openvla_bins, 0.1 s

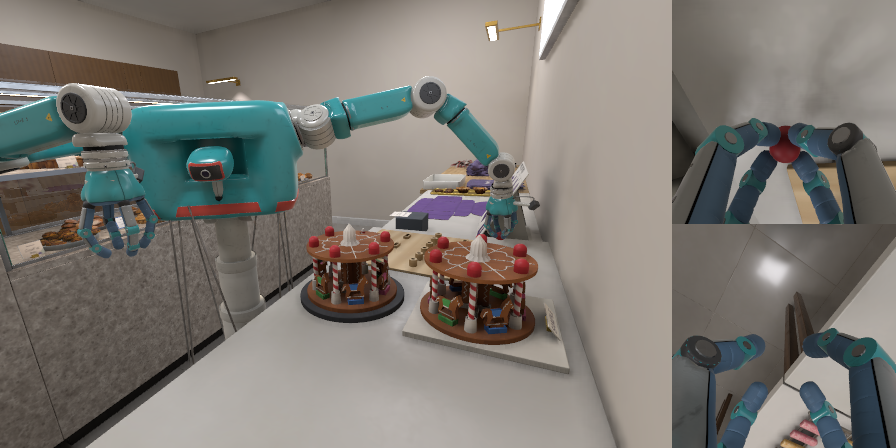R -350 36 549, 3 96 26, 78 14 -61, 40, tips 0 -27 123, 27 0 123, 0 26 123, -27 0 123. L 512 28 1026, 20 89 41, 0 42 -91, 17, tips 0 14 123, 13 0 123, 0 -17 123, -18 0 123. Base. Camera 1224, -5 -96 -27

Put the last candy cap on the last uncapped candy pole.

128 128 128 128 128 128 81 128 128 128 128 128 128 128 128 128 128 128 128 119 117 120 128 128 128 5 128 128 128 128 128 128 128 128 128 128 128 128 128 128 128
